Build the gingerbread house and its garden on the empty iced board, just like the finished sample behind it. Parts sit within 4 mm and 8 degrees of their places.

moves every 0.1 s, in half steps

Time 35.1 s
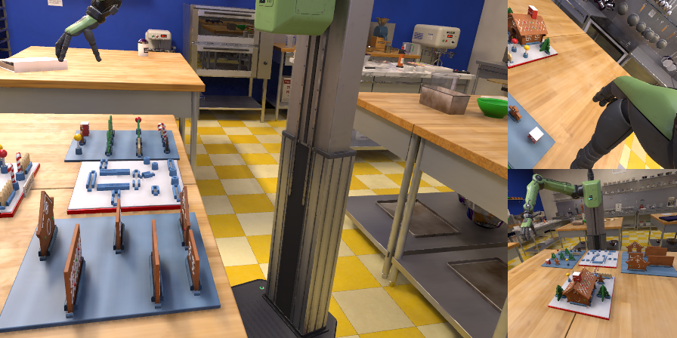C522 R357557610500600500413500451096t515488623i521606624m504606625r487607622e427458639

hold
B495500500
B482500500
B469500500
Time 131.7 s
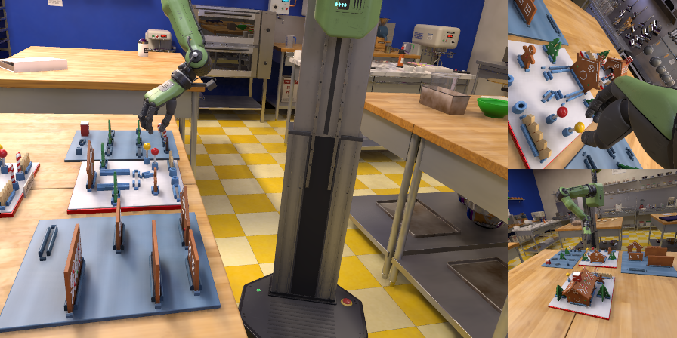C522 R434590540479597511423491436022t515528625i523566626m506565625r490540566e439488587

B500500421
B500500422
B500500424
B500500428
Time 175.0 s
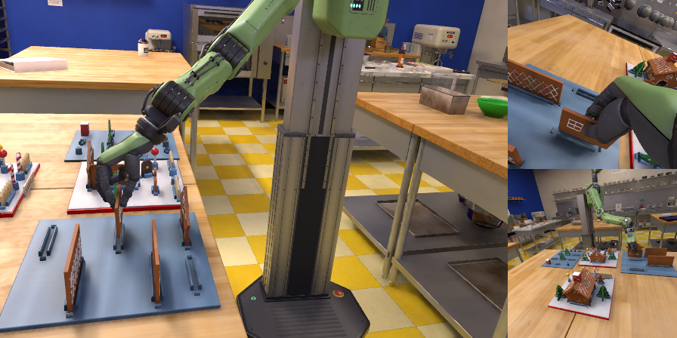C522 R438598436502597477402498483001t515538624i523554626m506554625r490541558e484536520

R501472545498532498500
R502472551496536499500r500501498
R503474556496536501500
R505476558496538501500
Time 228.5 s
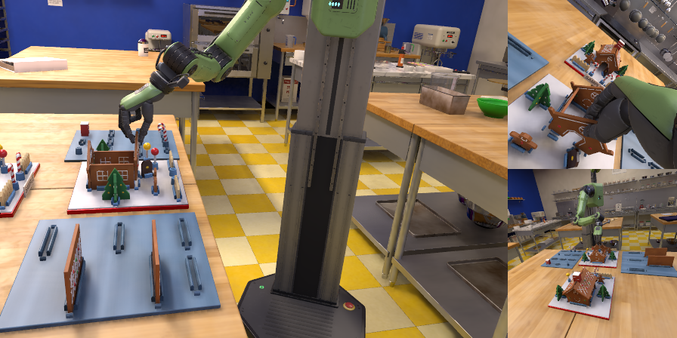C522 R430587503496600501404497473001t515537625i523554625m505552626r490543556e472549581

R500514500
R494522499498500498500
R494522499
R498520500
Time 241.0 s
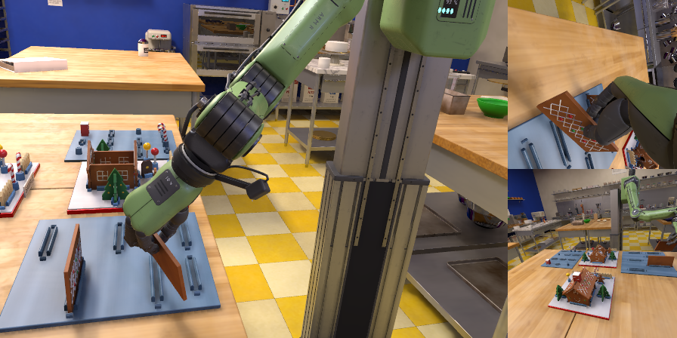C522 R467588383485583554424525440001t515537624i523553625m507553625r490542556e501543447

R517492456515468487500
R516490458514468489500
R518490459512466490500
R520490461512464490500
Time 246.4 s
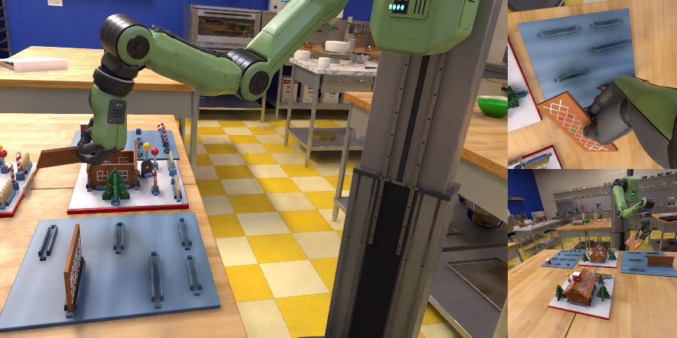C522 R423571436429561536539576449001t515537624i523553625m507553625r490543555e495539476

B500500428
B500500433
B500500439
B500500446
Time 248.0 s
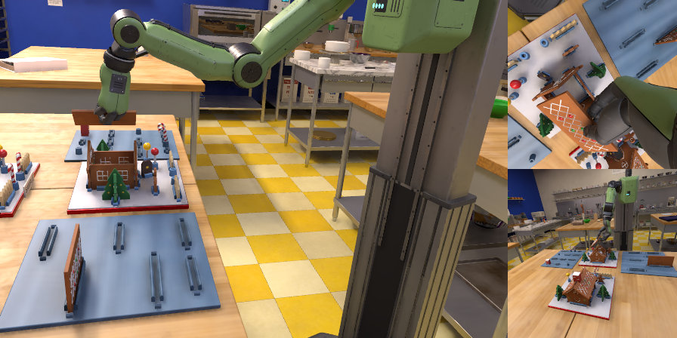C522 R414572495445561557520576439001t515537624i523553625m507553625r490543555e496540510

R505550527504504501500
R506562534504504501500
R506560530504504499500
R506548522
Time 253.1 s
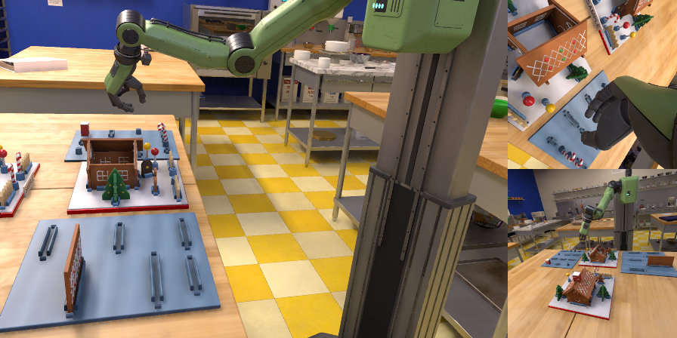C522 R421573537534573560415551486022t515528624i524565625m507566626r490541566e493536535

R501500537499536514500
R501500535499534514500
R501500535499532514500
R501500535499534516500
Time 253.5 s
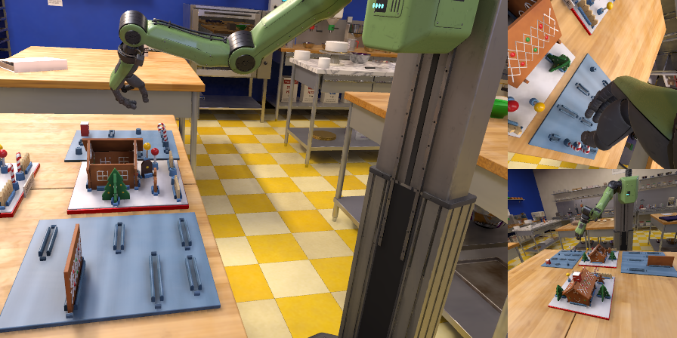C522 R422574544540577550409541509022t515528624i524565625m507566626r490541566e493535539

R501500537501534516500
R503500535501532516500
R503500535501532516500
R503500535500534518500
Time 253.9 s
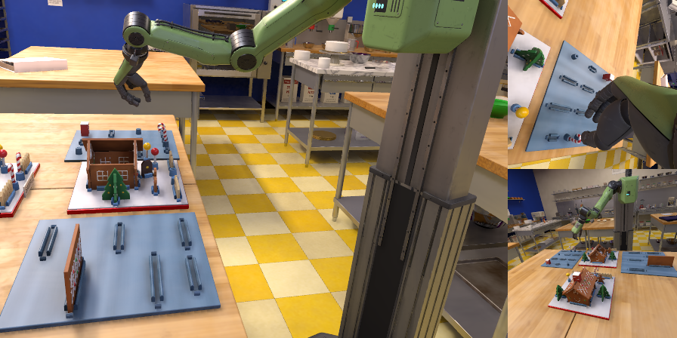C522 R422574551541582539410530532022t515528624i524565625m507566626r490541566e495534545

R503500535500534518500
R503500535500532518500
R503502535500532518500
R503500535502532521500
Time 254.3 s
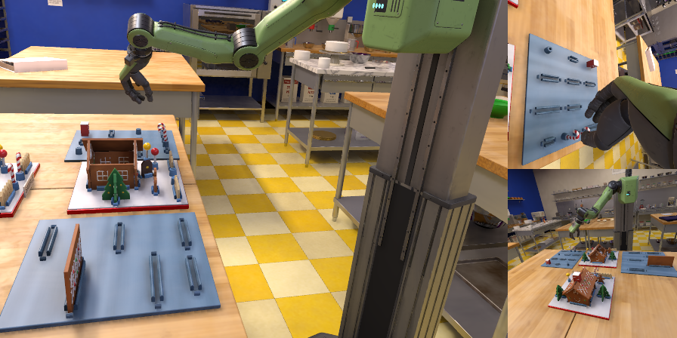C522 R423575559538588530418517554022t515528624i524565625m507566626r490541566e496533550

R506500534502530521500
R506500534502530521500
R505500536502532521500
R505500536502530521500
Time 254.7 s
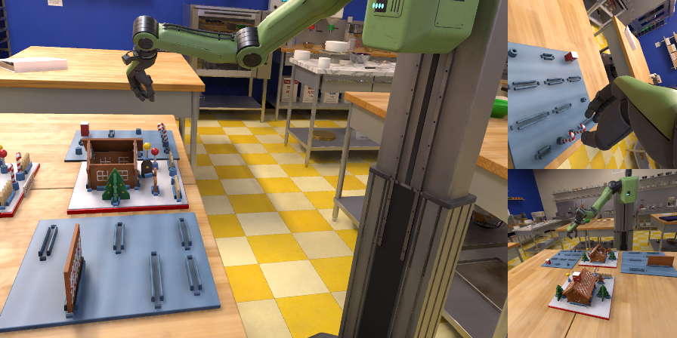C522 R423575566530593523431504572022t515528624i524565625m507566626r490541566e498533554

R506500534502530521500
R506502534502530523500
R506500534502530523500
R508500534504528523500
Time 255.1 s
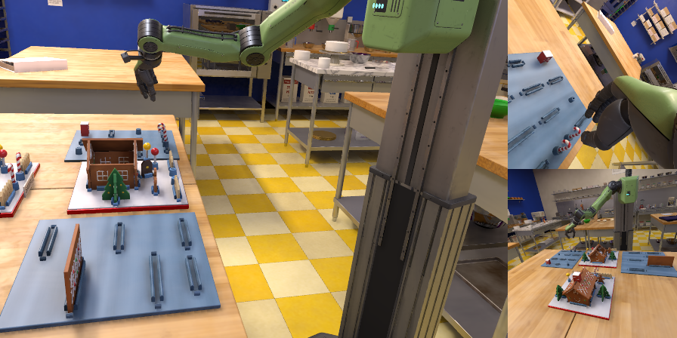C522 R424575573519596519449493586022t515528624i524565625m507566626r490541566e501532559

R508502532504528523500
R506502530502526521500
R504500523501520516500
R503500515502512513500
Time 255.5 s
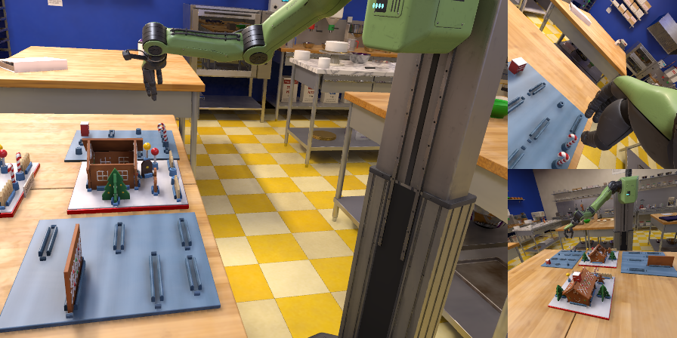C522 R424576579507598518467485593022t515528624i524565625m507566626r490541566e503531562

R503500507501506506500
hold
hold
R500500500500500500500
B500500499
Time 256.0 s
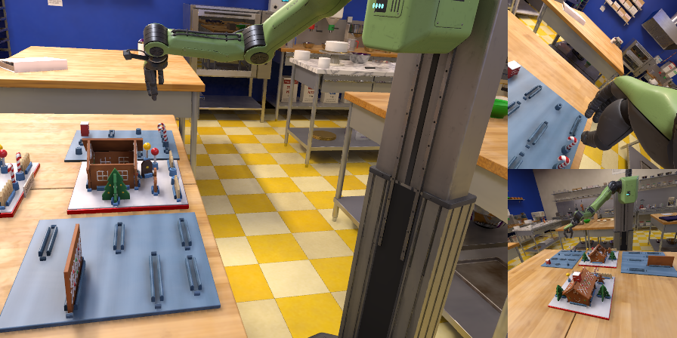C522 R424576580505598518470484594022t515528624i524565625m507566626r490541566e503531563

B500500491
B500500481
R502498500 B500500476
B500500484
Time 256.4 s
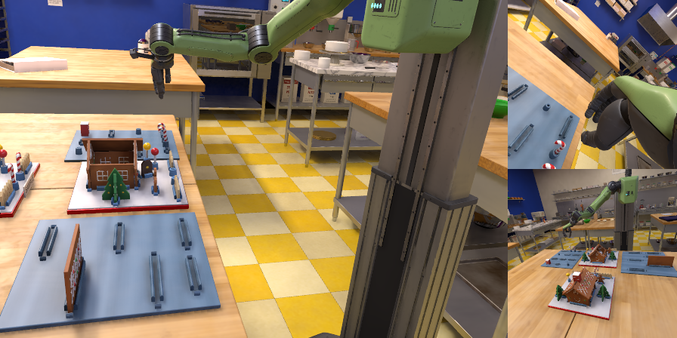C522 R429576589506598518475484596022t515528624i524565625m507566626r490541566e506531567

hold
hold
hold
hold
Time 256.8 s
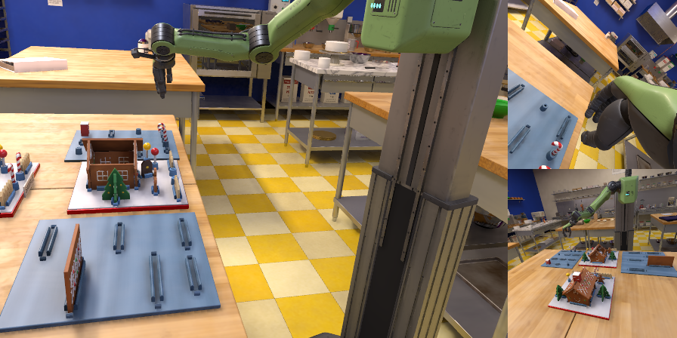C522 R429576589506598518475484596022t515528624i524565625m507566626r490541566e507531568

hold
R502500502
hold
hold
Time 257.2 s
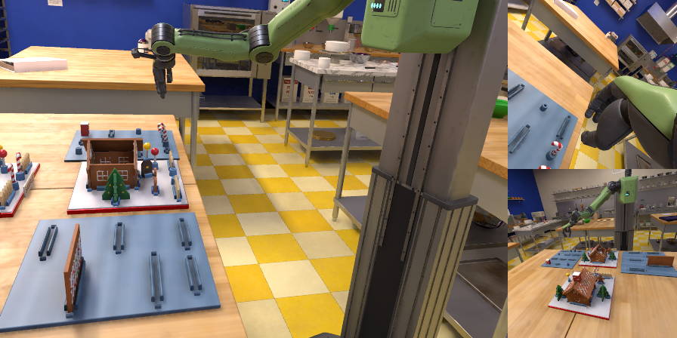C522 R429576589506598518475484596022t515528624i524565625m507566626r490541566e507531568

hold
R500506500e500508500
R500522500e500522500
R500538500e500536500
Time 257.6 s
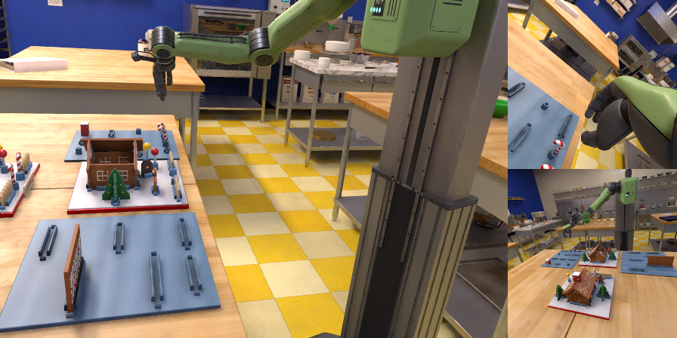C522 R429579589506598518475484596022t515528624i524565625m507566626r490541566e507533568

R500550498e500544498
R500554498e502546498
R500546500e500544500
R500542500e500542500
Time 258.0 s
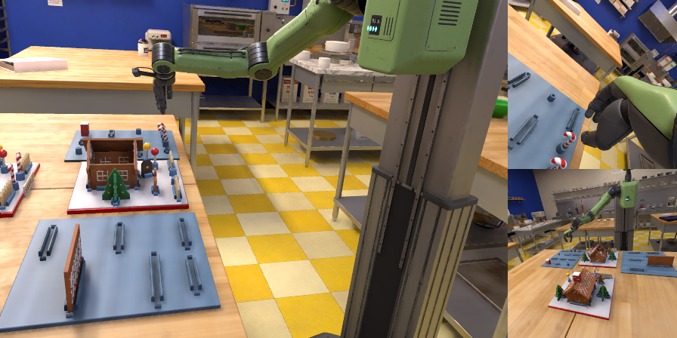C522 R430590590506598518475484596022t515528624i524565625m507566626r490541566e507543568

R498542498e500542500
R498534498e498542502
R498518500e498526502
R500502500
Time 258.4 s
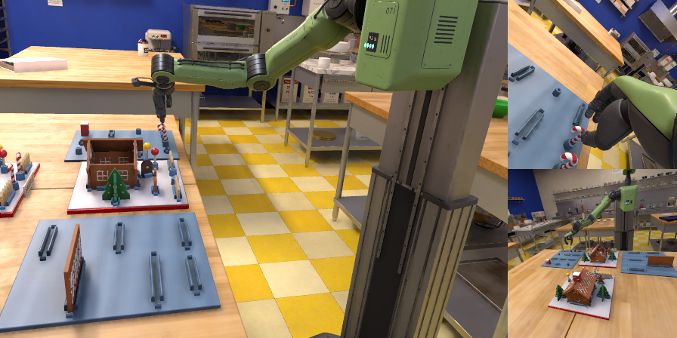C522 R429596589506598518475484596022t515528624i524565625m507566626r490541566e507551568

hold
hold
R502502500
hold
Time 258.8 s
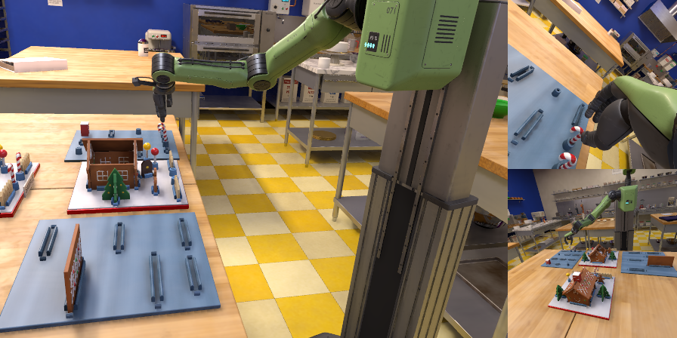C522 R429596589506598518475484596022t515528624i524565625m507566626r490541566e507551568

R498508502498500500500
R496514501496502499500
R496522501496500501500
R496528499
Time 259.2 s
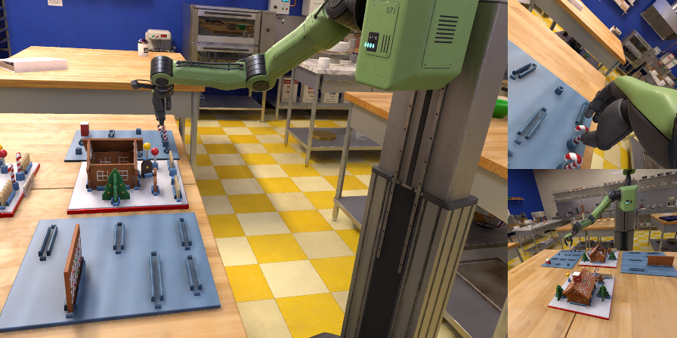C522 R429599590506599516476486596022t515528624i524565625m507566626r490541566e506552567

R500528500498498502500
R500524500498498500500
R500516500
hold
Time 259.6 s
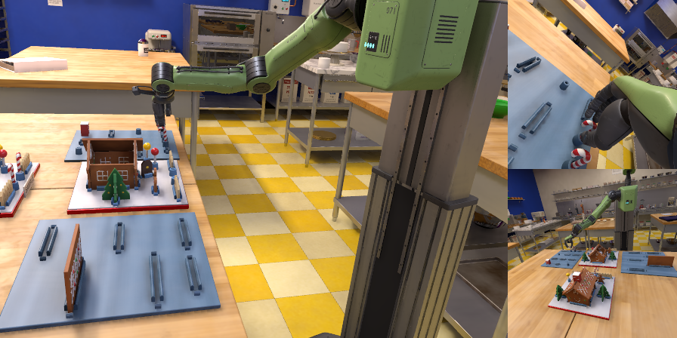C522 R429604590506599515475487596022t515528624i524565625m507566626r490541566e507553566

hold
Rt500502500i500498500m500498500
Rt500505500i500495500m500494500
Ri500495500
Rt500505500i500494500m500494500
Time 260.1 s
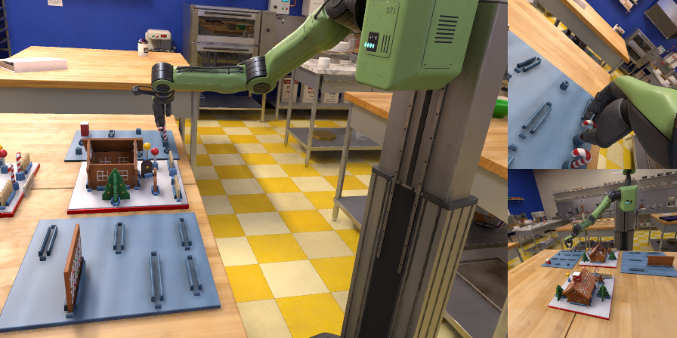C522 R429604590505599515475487596013t515532624i524560626m507560626r490541566e507553566

Rt500504500i500494500m500494500
Rt500504500i500494500m500494500
Rt500504500i500494500m500494500
Rt499504500i500494500m500495500
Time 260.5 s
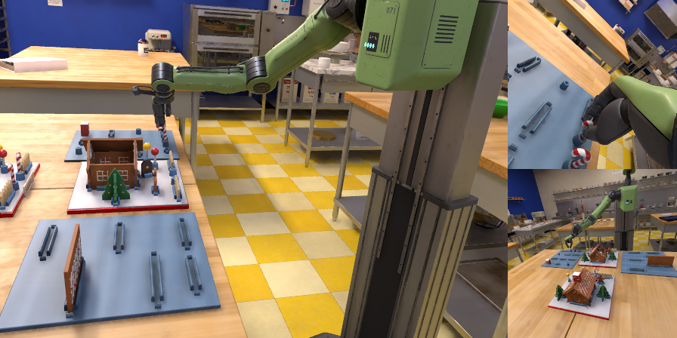C522 R429604590505599515475487596003t515536625i524554626m507554626r490541566e507553566

Rt500502499i499498499m500498499
Rt501507498i498497498m499497498r500500498
Rt502511496i498495497m499496497r500500497
R500490500i499498498
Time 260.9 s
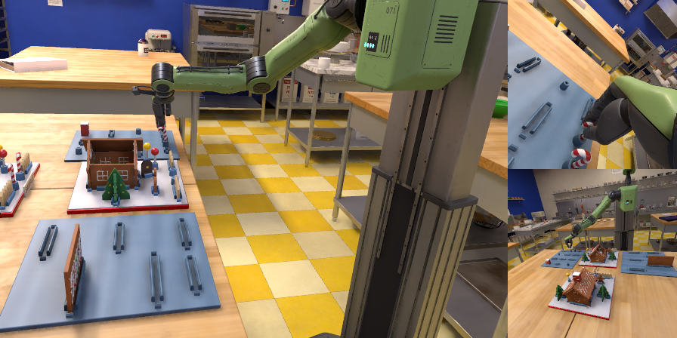C522 R428604590505599515475487596001t514536624i523551626m506552625r490541564e507553566

R500478498502502500500t503514496i500496498m500495498r500500497
R500468498502502500500t503512496r500500497
R500464498502502498500
R500450488503498496500r500500497
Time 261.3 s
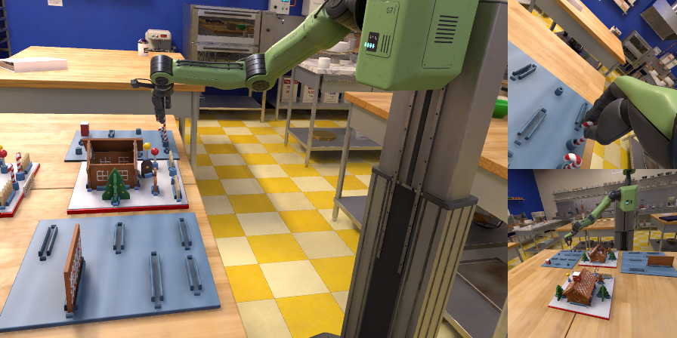C522 R428597589506598517476485596000t514536624i524551626m507552625r490541561e506552567

R503436474503494494500
R505428462504488493500
R507432454504484491500r500501498
R511452443502478490500
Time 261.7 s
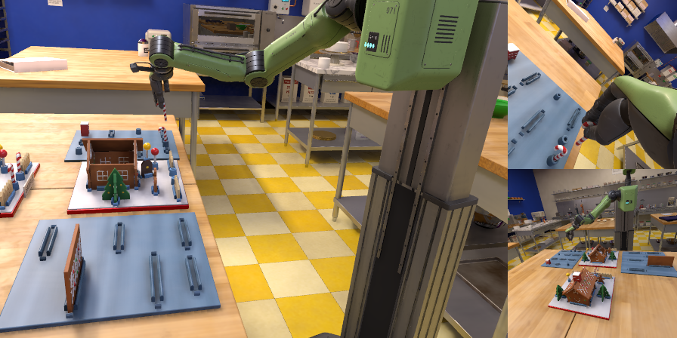C522 R430582581509598520465484592000t514536624i524551626m507552625r490541558e505549568

R513478433500472490500
R517498426500466492500t504512497r500501499
R517506424497464493500
R519508422497464493500
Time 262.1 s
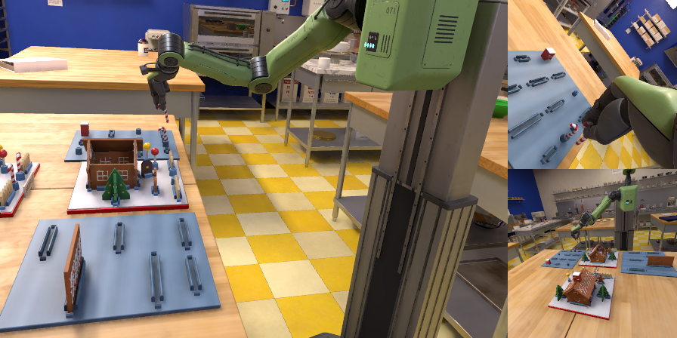C522 R433581565510597522442488581000t514536625i524551626m507551625r490542557e508553567

R519510422497462495500
R519510422496462497500
R519510422494462497500
R521510423494462497500
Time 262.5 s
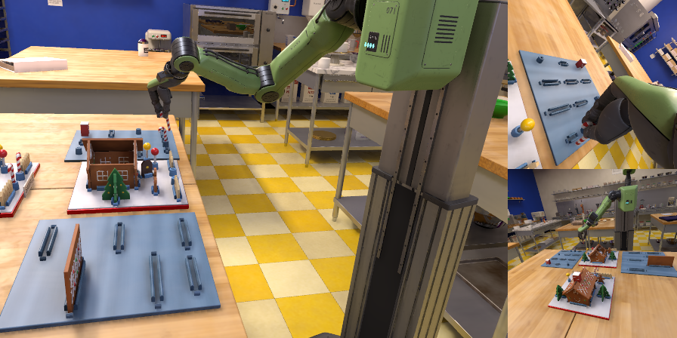C522 R438583549506597522422491561000t514536625i524551626m507551625r490542557e513559564

R523510425494464499500
R525510425494462501500
R525508423494462501500
R525508425494462501500t505513496i498496498r499501499
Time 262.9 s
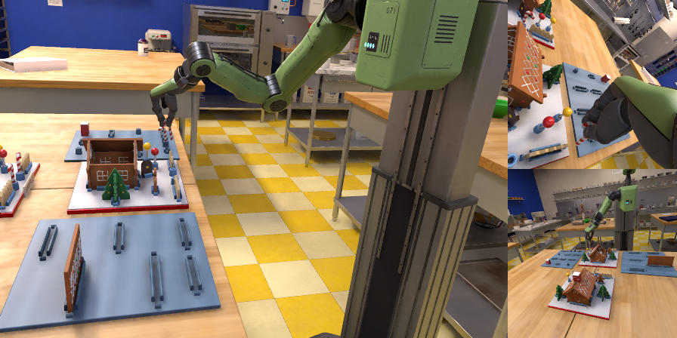C522 R443585533500598519408492537000t514536625i524551626m507551625r490542557e518565561

R525508425493462503500
R526512428493462505500
R528512428493464505500
R528516428493464505500
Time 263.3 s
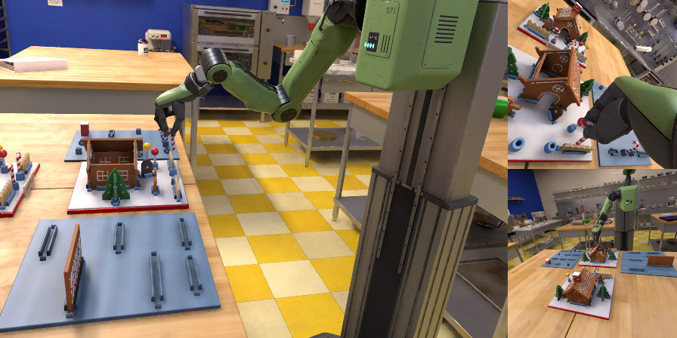C522 R448587518492599514401490511000t515536625i523551626m507551625r489543556e525571556

R528522428493462505500
R528526432495464507500
R527526434495466507500
R523522443495472507500i499496498m499497499
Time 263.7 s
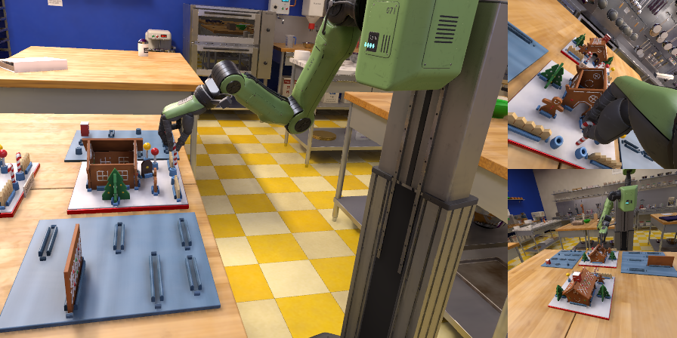C522 R453593503484599507402485485000t515536625i523551626m507551625r489543556e534577550

R518518459497480506500
R511510476497488504500
hold
hold
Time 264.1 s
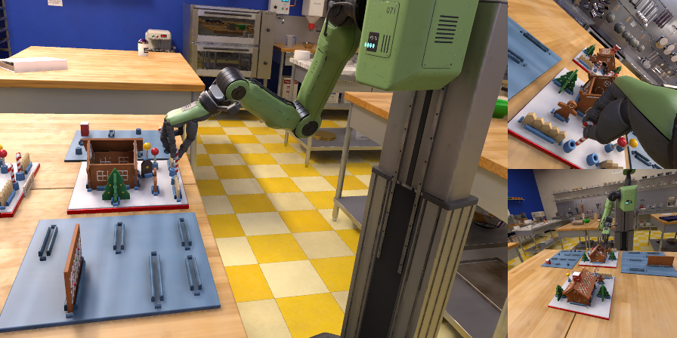C522 R455594499481598504404483478000t515536625i523551626m506551626r489543556e539579547

hold
R500506500497498504500
R498512500495498507500
R498516500495498507500
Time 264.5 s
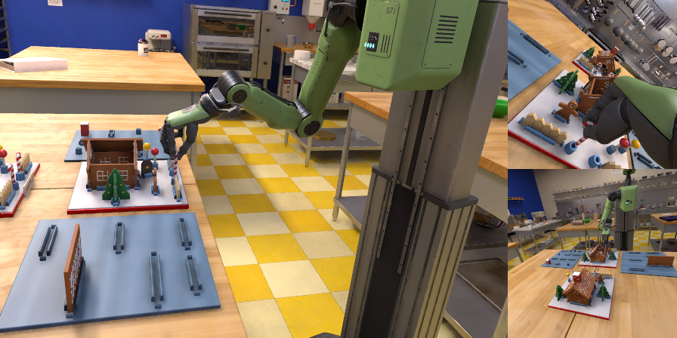C522 R455596499478598502405479477000t515536625i523551626m506551626r489543556e541579549

R500518502497498504500
R500520500498498502500
R500520500
R500520500
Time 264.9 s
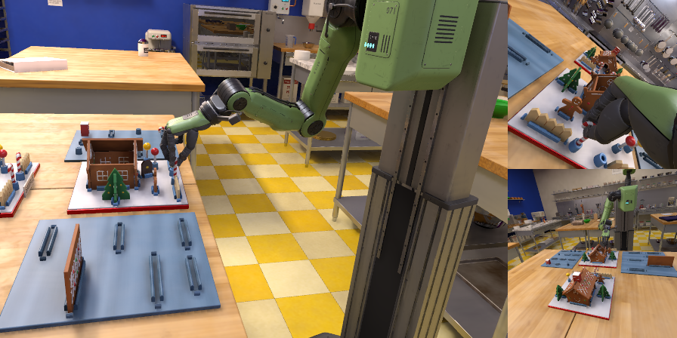C522 R454600499477597500405478477000t515536625i523551626m506551626r489543556e543579550

R500518500500498500500
hold
R500504500
hold
hold
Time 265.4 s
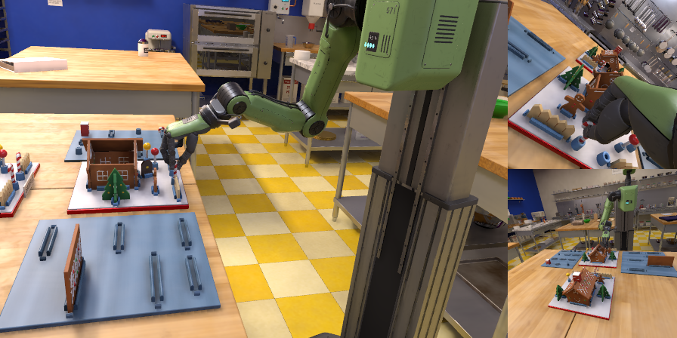C522 R454602499477597500406478476000t515536625i523551626m506551626r489543556e544579550

Rt503510497i500499499m500498499
Rt501503499i500499500m500499500
Rt500499500i500501500m500501500
Rt500498500i500502501m500502500
